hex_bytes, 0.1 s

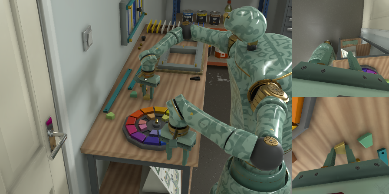R 5 952 1547, 0 100 0, -88 -1 47, 30. L 103 826 925, 0 100 0, -87 0 49, 48. Base. Camera 973, 0 53 85, 100 1 0

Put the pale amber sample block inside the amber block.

8018017B3800800800D5580080080080080080090F800800800
